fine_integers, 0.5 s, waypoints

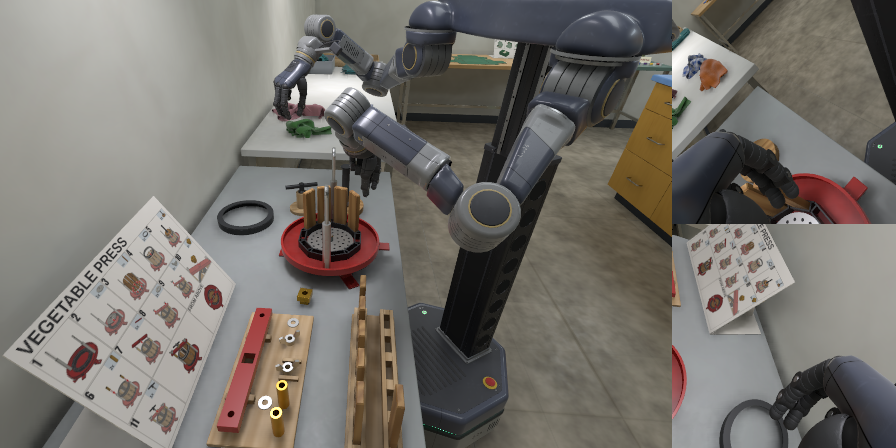R 397 -380 361, 0 0 -100, 97 26 0, 27, tips 15 26 125, 24 68 126, 6 68 125, -10 41 66, -21 39 60. L 338 -49 265, -2 1 -100, 73 68 0, 23, tips 15 -28 125, 23 -66 126, 6 -65 125, -10 -40 66, -22 -39 60. Base. Camera 755 598 666, -38 -74 -55, -89 45 1
39679,-37981,36093,19166,24884,45,2727,1496,2561,12463,2386,6806,12570,621,6771,12529,-981,4051,6562,-2143,3894,5984,33789,-4883,26547,-12496,-28602,-62,2262,1530,-2778,12455,2341,-6562,12579,633,-6517,12496,-1010,-4015,6601,-2161,-3865,5962,0,0,0

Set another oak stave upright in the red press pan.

39679,-37967,36089,19162,24877,28,2744,1509,2581,12468,2384,6801,12572,619,6817,12523,-984,4051,6573,-2081,3931,5906,38987,9129,28746,-3480,-31041,-72,2303,1540,-2782,12456,2344,-6650,12578,629,-6501,12491,-1014,-4026,6613,-2135,-3854,5961,-14,13,-1
